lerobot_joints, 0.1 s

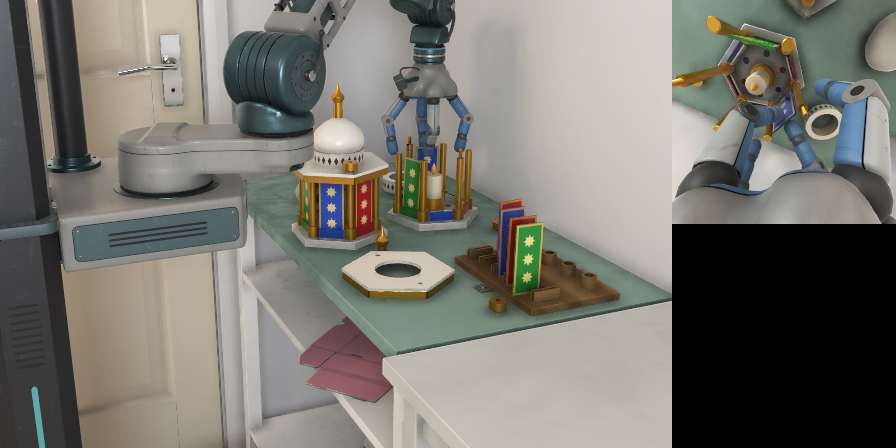R joints 21 -56 43 77 0 60 -41, 599 207 887, -1 -1 -100, 25 97 -1, 8, tips 0 -14 158, 64 0 158, 0 13 158, -64 0 157. Torso joints 583. Base. Camera -173 -1286 1304, 34 88 -33, 93 -37 -1
{"j1.pos": 21.3, "j2.pos": -56.0, "j3.pos": 43.2, "j4.pos": 77.1, "j5.pos": -0.1, "j6.pos": 60.4, "j7.pos": -40.8, "grip.pos": 5, "thumb_x.pos": 0.0, "thumb_y.pos": -13.6, "thumb_z.pos": 158.0, "index_x.pos": 64.2, "index_y.pos": 0.0, "index_z.pos": 157.6, "middle_x.pos": 0.0, "middle_y.pos": 13.4, "middle_z.pos": 157.6, "ring_x.pos": -63.8, "ring_y.pos": 0.0, "ring_z.pos": 157.5, "t1.pos": 582.9, "forward.pos": 0.0, "left.pos": 0.0, "turn_left.pos": 0.0}

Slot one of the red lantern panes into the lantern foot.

{"j1.pos": 21.2, "j2.pos": -55.9, "j3.pos": 42.8, "j4.pos": 77.0, "j5.pos": -0.1, "j6.pos": 60.9, "j7.pos": -40.8, "grip.pos": 5, "thumb_x.pos": 0.0, "thumb_y.pos": -13.2, "thumb_z.pos": 158.0, "index_x.pos": 64.5, "index_y.pos": 0.0, "index_z.pos": 157.6, "middle_x.pos": 0.0, "middle_y.pos": 13.6, "middle_z.pos": 157.6, "ring_x.pos": -63.3, "ring_y.pos": 0.0, "ring_z.pos": 157.5, "t1.pos": 582.9, "forward.pos": 0.1, "left.pos": 0.0, "turn_left.pos": 0.0}
